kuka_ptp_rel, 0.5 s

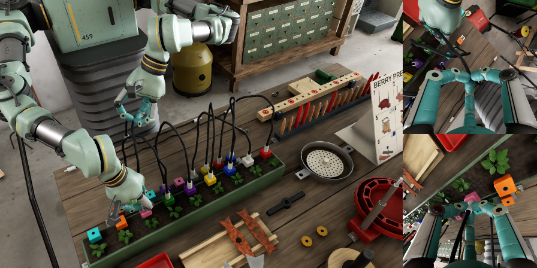R joints 82 16 -88 48 -109 89 -21, 658 -104 123, 3 28 -96, -91 -40 -14, 7, tips 0 -12 144, 9 5 144, -10 6 144. L joints 87 17 -72 87 -114 97 -68, 530 -51 296, 1 -46 -89, -30 -84 44, 3, tips 0 11 133, 6 -5 132, -9 -5 133. Torso joints 371. Base. Camera 1106 -185 802, -62 36 -70, 51 86 0

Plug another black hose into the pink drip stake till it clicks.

R: PTP_REL {A1 0.00, A2 0.04, A3 0.00, A4 0.11, A5 -0.01, A6 -0.02, A7 0.08}
R: GRIP(12.2)
R: SET_thumb({thumb_x 0.0, thumb_y -28.8, thumb_z 17.4})
R: SET_index({index_x 34.3, index_y 18.5, index_z 27.5})
R: SET_middle({middle_x -34.4, middle_y 20.5, middle_z 27.9})
L: PTP_REL {A1 -0.01, A2 0.03, A3 0.01, A4 0.09, A5 -0.01, A6 -0.01, A7 0.06}
L: GRIP(0.0)
